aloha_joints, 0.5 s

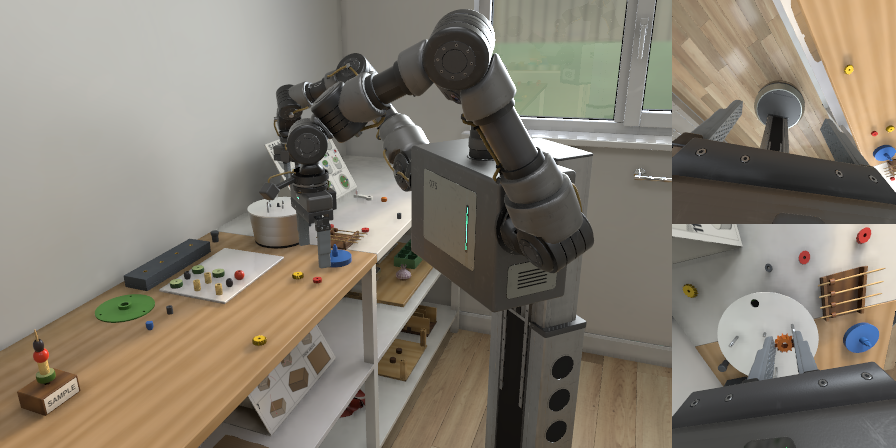R joints -1 125 -41 79 -55 42 36, 252 -776 190, -1 0 -100, -69 72 1, 26. L joints 154 -2 -138 105 -26 52 -161, 454 55 301, 0 0 -100, 0 -100 0, 110. Torso joints 727. Base. Camera 770 1078 743, -31 -88 -34, -94 35 -4
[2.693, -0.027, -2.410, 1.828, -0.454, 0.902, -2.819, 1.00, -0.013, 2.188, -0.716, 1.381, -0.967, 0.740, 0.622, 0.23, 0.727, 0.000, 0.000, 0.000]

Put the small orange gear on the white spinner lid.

[2.694, -0.025, -2.409, 1.831, -0.454, 0.901, -2.818, 1.00, -0.254, 2.113, -0.515, 1.271, -0.922, 0.726, 0.686, 0.00, 0.727, 0.000, 0.000, 0.000]
